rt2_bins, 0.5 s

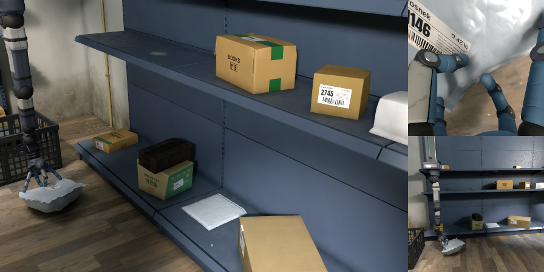R 15 -69 96, 6 -34 -94, -19 92 -34, 28, tips 0 -24 144, 104 0 138, 1 20 141, -98 0 141. Base. Camera -460 -2230 1217, 53 76 -38, 82 -57 1

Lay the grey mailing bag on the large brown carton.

0 128 128 128 128 128 128 58 128 70 143 138 128 120 127 193 149 115 128 119 128 128 128
